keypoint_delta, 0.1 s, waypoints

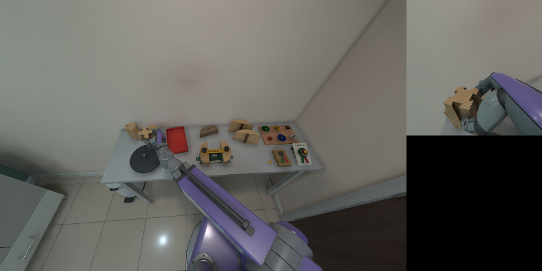R -307 604 472, -87 34 35, 34 -11 94, 51, tips 15 13 123, 21 79 123, 4 79 123, -13 73 119, -28 74 108. Base. Camera 789, 0 79 61, 100 0 0

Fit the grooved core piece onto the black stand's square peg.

R498495511507509466471503445t502522495i499486498m500489498r500499500l500500500 B500500500
